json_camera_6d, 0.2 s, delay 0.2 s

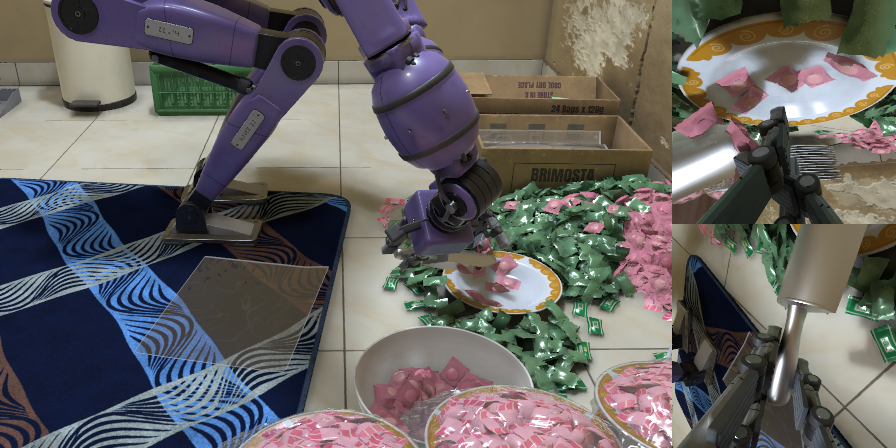R 122 52 1172, -26 40 88, 17 91 -37, 19. L 296 44 1301, 40 88 -26, 77 -17 62, 0. Camera 745, 0 -88 -47
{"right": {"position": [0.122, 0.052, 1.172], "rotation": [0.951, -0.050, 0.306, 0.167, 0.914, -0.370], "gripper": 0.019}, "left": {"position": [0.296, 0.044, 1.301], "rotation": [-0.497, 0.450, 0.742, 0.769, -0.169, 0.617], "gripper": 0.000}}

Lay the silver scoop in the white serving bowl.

{"right": {"position": [0.121, 0.051, 1.172], "rotation": [0.949, -0.062, 0.310, 0.178, 0.915, -0.362], "gripper": 0.000}, "left": {"position": [0.297, 0.043, 1.302], "rotation": [-0.497, 0.450, 0.742, 0.768, -0.171, 0.617], "gripper": 0.000}}
